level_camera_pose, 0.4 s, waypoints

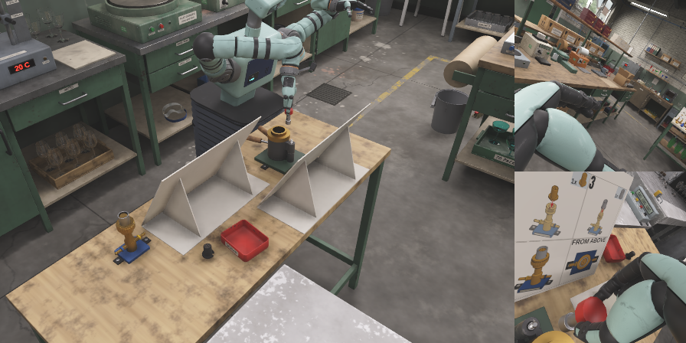R 106 773 1325, 0 100 1, -23 1 -97, 15, tips 13 20 104, 12 56 105, 5 38 53. L 423 610 1834, 38 20 -90, -92 6 -38, 81, tips 13 10 103, 18 -89 104, 3 -89 105. Base. Camera 1000, 0 62 79, 100 0 0
R527693581500600501477501403015t500500500i500500500m500500500 L606652708538520410408506462081t500500500i500500500m500500500 B500500500

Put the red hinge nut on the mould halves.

R530703580500600501491501400000t500517496i503484495
